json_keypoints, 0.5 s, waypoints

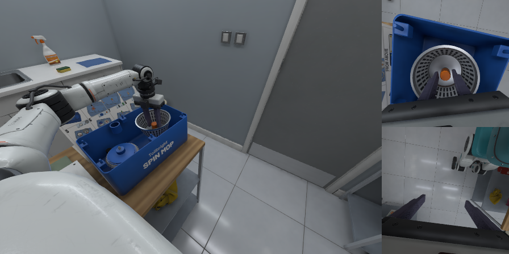R 301 -301 321, 0 0 -100, 0 100 0, 128. L 485 506 123, 1 0 -100, 28 -96 0, 43. Base. Head 34 40. Camera 140 48 567, 63 43 -65, 56 -83 0
{"right": {"points": [300.8, -300.5, 441.4, 300.7, -374.8, 321.5, 300.7, -226.8, 321.2]}, "left": {"points": [484.2, 506.6, 243.0, 493.7, 476.3, 123.1, 476.1, 536.7, 122.9]}, "base": [0.0, 0.0, 0.000], "head": [0.599, 0.701]}

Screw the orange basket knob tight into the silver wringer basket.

{"left": {"points": [484.1, 506.6, 243.0, 489.6, 485.6, 123.1, 480.1, 527.3, 122.9]}}
